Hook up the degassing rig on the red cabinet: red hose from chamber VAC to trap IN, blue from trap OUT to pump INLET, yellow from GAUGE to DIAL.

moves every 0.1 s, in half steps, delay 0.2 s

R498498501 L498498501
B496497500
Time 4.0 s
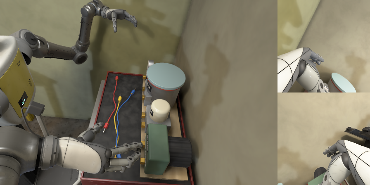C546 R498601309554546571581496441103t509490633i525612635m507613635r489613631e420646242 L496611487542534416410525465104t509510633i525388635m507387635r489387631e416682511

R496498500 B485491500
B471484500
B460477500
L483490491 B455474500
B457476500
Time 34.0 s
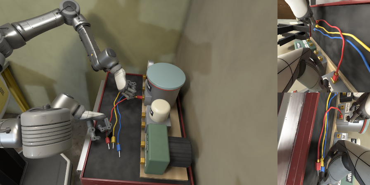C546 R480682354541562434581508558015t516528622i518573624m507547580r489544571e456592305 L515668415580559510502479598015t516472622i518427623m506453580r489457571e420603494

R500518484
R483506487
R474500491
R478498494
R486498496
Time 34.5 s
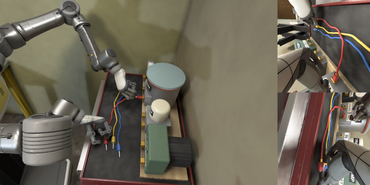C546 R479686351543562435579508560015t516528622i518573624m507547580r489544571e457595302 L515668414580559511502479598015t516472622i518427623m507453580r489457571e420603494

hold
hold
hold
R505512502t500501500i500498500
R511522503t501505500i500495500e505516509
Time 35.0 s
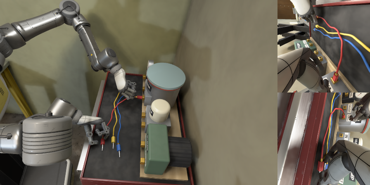C546 R478686350543562435579508560015t516528622i518573624m507547580r489544571e457595302 L515668415580559510502479598015t516472622i518427623m507453580r489457571e420603494

R508518502i500495500
Rt501504500i500501500
R498504497500500500500t500501500
Rt501509497i502491496m500500499r500500498
R499502498t502519493i504480491m500500497r500500497
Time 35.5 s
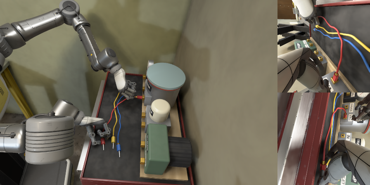C546 R479689351543562435580508560009t517533622i518570623m507547580r489544571e457597303 L515668414580559510502479598015t516472622i518427623m507453580r489457571e420603494

Rt503526489i506473486m500500496r500500497
Rt502523490i504479489m500500496r500500497
Rt502525489i504478489m500500497r500500497
Rt502525489m500500497r500500497
Rt502525488m500500497r500500497
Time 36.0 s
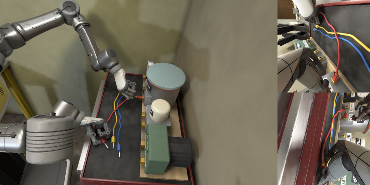C546 R480689351543562435580508560002t518537621i519564621m507547574r489544566e457597304 L515668415580559510502479598015t516472622i518427623m507453580r489457571e420603494

Rt502525488m500500497r500501497
Rt502525488m500500497r500501497
Rt502525488m500500497r500501497
R498492497t502525488m500501497 L498500501500496500500
R498480497t503525488r500501499 L497502506499492498500
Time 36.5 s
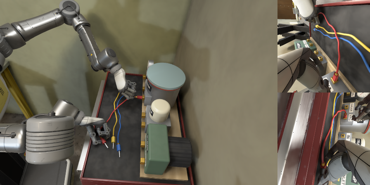C546 R479689351543562435580508560002t518537622i519564622m507547569r489545561e457597304 L515668415580559511502479598015t516472622i518427623m507453580r489457571e420603494

R502460503500496500500t503524489i504480489m500501499r499502499 L495506512496484498500e499530507
R505448513498490501500t502518492i503485493m500501498 L494508517496478498500e497536511
R513454527498480501500t501513495i502490496r500501498 L491512526496474498500
R522468538496472500500t501511496i501492497 L492516534496472498500
R534482552494468501500t501512495i499491496r500500499e495482507 L493518536496472498500
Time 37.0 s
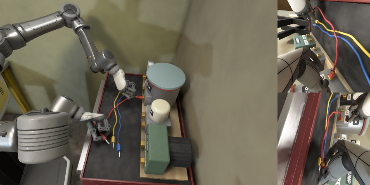C546 R481680354548562438575509566002t518537622i522563622m507549567r489547560e455590301 L514670419578559521487482598015t516472622i518427623m507453580r489457571e419610497

R542492566495466503500t502515494i501488494m500500501r500500501e499488514 L493520536496472498500
R546496573497464502500t502518492i502485492e501498518 L491520537496472498500
R548496572497464502500t502520491i503483491e503502517 L491520537495474496500
R548498569497464502500t503523489i504481489e503506514 L491520537496474498500
R550500564498464504500t503526487i504478487e505510509 L491518537496472498500
